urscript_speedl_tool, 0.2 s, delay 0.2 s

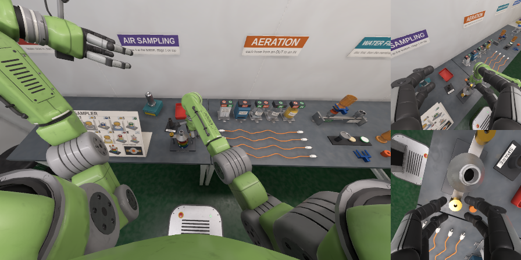R -12 648 427, 1 100 0, -37 0 93, 32, tips 18 -24 147, 18 24 147, -18 24 147, -18 -24 147. L -235 190 418, 56 57 60, 73 0 -68, 85, tips 18 50 147, 18 -50 147, -18 -50 147, -18 50 147. Base. Camera 785, 0 82 57, 100 0 0

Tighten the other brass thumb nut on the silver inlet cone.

speedl(in_tool([-0.001, -0.004, 0.003, 0.00, 0.00, 0.00]), a=5) # right
rq_move(220) # right
set_thumb([0.000, 0.001, 0.000]) # right
set_index([0.000, -0.021, 0.000]) # right
set_middle([0.000, -0.021, 0.000]) # right
set_ring([0.000, 0.021, 0.000]) # right
speedl(in_tool([0.000, 0.000, 0.000, 0.00, 0.00, 0.00]), a=5) # left
rq_move(83) # left
set_thumb([0.000, 0.000, 0.000]) # left
set_index([0.000, 0.000, 0.000]) # left
set_middle([0.000, 0.000, 0.000]) # left
set_ring([0.000, 0.000, 0.000]) # left
set_base([0.000, 0.000, 0.00])
